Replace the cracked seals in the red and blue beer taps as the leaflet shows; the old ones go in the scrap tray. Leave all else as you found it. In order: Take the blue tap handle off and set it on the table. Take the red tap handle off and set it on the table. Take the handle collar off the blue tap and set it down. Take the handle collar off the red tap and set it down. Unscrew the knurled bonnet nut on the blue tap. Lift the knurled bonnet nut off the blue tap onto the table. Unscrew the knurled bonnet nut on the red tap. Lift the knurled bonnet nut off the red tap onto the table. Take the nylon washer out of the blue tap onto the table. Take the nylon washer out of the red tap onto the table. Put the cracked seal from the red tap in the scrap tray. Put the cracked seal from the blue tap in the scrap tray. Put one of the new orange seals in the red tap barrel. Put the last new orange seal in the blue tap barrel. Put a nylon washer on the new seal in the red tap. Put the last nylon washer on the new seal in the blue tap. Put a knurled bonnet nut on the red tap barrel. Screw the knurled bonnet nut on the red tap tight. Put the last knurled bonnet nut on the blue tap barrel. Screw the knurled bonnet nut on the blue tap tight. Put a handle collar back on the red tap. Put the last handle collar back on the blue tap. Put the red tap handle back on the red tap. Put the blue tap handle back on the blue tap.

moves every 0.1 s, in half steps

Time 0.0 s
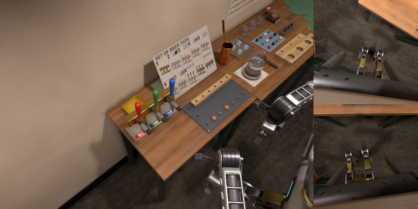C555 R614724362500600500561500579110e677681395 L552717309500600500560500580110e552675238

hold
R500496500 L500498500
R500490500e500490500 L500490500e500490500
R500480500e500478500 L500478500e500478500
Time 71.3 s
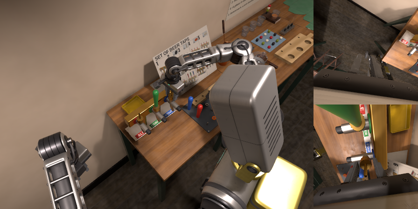C555 R514719412500600500434500575041e585657424 L434677304500600500559500581026e468635241

hold
hold
R500500500500500500460
R500500500500500500460
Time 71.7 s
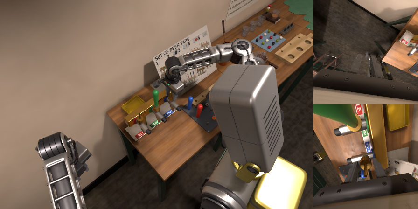C555 R514719412500600500437500578031e585657424 L434677304500600500559500581026e468635241

R500500500500500500469
hold
R500500500500496500500
R500498500500482500500
R500498500500464500500e498492498
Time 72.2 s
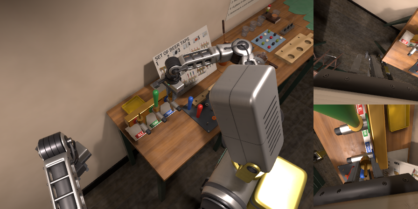C555 R514719412500600500433500574031e585657424 L434677304500600500559500581026e468635241

R500498500500434500500
R500498500500406500500
R500498500500392500500
R500498500500390500500
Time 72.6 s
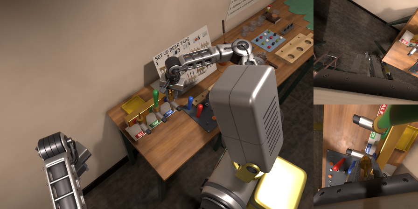C555 R514719412500600500402500521031e585658424 L434677304500600500559500581026e468636241

R500498500500390500500
R500498500500388500500
R500498500500388500500e498500500
R500500500502390500500
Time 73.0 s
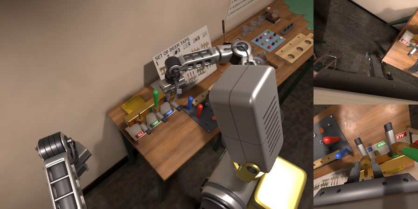C555 R514719412500600499418500443031e585659425 L434677304500600500559500581026e468636241

R500500500502390500500
R500500500500390500500
R500500500500390500500
R500498500500394500500e498498500
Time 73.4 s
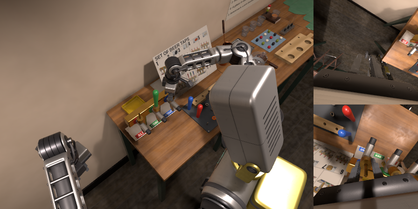C555 R514719412500600500485500401031e585661425 L434677304500600500559500581026e468636241

R500496500500418500500
R500494500502446500500
R500496500500474500500
R500498500500492500500
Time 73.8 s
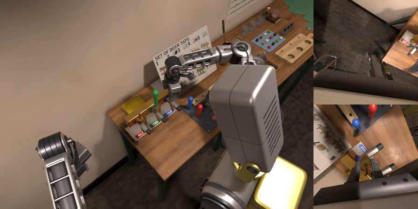C555 R514718412500600500528500404031e585660425 L434677304500600500559500581026e468635241

hold
hold
R500480500
R500458500
